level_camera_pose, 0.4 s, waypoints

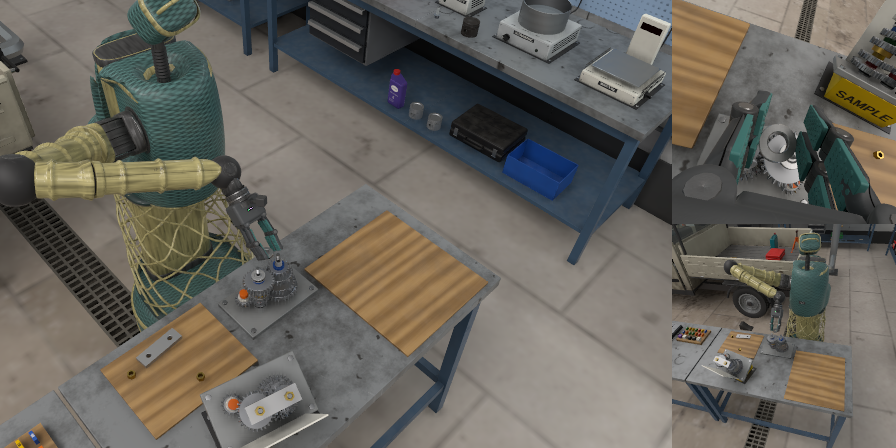R -124 1220 1069, 50 70 -51, -71 0 -70, 36. Base. Camera 1455, 3 72 69, 100 -5 0
R469805517550570449429500430036 B500500500

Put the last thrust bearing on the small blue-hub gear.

R476809524552571452431501427025
